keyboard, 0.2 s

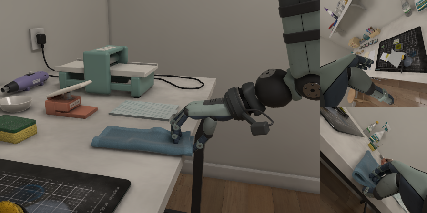R 55 266 561, -37 92 11, -89 -39 24, 25, tips 13 20 105, 17 58 105, 4 59 105, -11 58 102. L 27 -95 334, 0 100 0, 87 0 49, 81, tips 13 10 103, 18 -89 104, 3 -89 105, -11 -90 102. Camera 275, 0 32 95, 100 -1 0

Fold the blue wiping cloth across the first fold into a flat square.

R> a2 r2 w1 k2 l6 x12 thumb 1 9 -3 index 0 -5 -2 middle 0 -1 -1 ring 0 -4 0
